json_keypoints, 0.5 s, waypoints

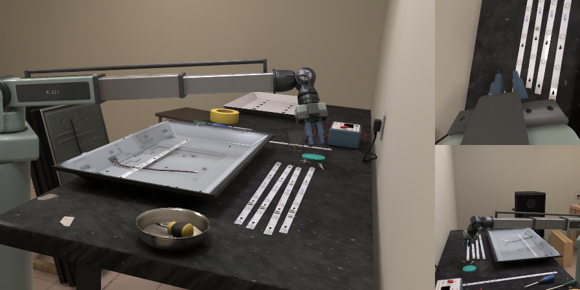R 888 -695 100, -12 -55 -82, -87 46 -18, 24. Camera -118 -1798 433, 49 84 -24, 87 -49 7
{"arm": {"points": [902.6, -628.1, 199.2, 907.1, -704.6, 104.3, 868.9, -684.7, 96.5]}}

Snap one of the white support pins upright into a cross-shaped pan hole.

{"arm": {"points": [969.7, -598.0, 154.3, 971.1, -670.3, 56.1, 929.3, -657.7, 55.9]}}
